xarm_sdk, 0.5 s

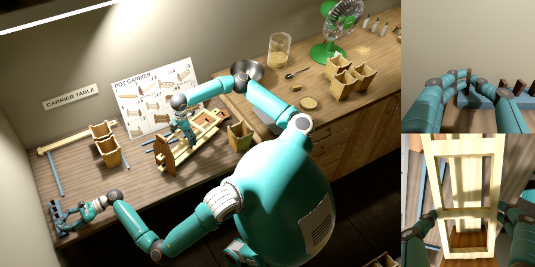R 487 68 124, 1 -3 -100, -99 -11 0, 106, tips 0 -64 145, 12 59 147, -12 59 147. L 518 696 65, 27 95 -16, 96 -28 0, 1, tips 0 10 145, 12 -8 146, -12 -9 146. Base. Camera -416 754 1443, 49 -44 -75, -68 -73 -2
right.set_servo_cartesian([486.7, 68.1, 124.4, -179.8, -1.8, -83.9])
right.set_gripper_position(711)
right.move_thumb(0.0, -63.8, 145.3)
right.move_index(11.5, 59.0, 146.9)
right.move_middle(-11.5, 58.7, 146.7)
left.set_servo_cartesian([518.1, 696.0, 65.0, 179.2, -81.0, 74.7])
left.set_gripper_position(10)
left.move_thumb(0.0, 9.9, 144.7)
left.move_index(11.5, -8.1, 146.3)
left.move_middle(-11.5, -9.1, 146.4)
base.move(0.0, 0.0, 0.0)

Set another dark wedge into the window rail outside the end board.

right.set_servo_cartesian([486.6, 68.1, 125.2, -179.8, -1.9, -83.9])
right.set_gripper_position(610)
right.move_thumb(0.0, -25.8, 145.3)
right.move_index(11.5, 31.0, 146.9)
right.move_middle(-11.5, 28.2, 146.7)
left.set_servo_cartesian([507.5, 650.5, 96.8, 147.2, -83.2, 89.8])
left.set_gripper_position(0)
left.move_thumb(0.0, -17.6, 126.8)
left.move_index(11.5, 15.4, 132.9)
left.move_middle(-11.5, 14.7, 134.3)
base.move(0.1, 0.2, 0.0)
